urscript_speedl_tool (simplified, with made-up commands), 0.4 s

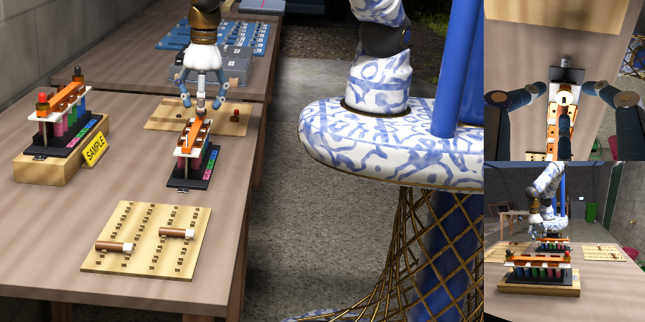R -70 449 1382, 0 100 2, 88 1 -48, 56, tips 0 -36 146, 31 18 147, -31 18 147. Base. Camera 557, 2 39 92, 100 -5 0

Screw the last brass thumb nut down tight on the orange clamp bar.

speedl(in_tool([0.028, -0.005, -0.081, 0.01, -0.01, -0.45]), a=5)
rq_move(154)
set_thumb([0.000, 0.000, 0.000])
set_index([0.000, 0.000, 0.000])
set_middle([0.000, 0.000, 0.000])
set_base([0.000, 0.000, 0.000])
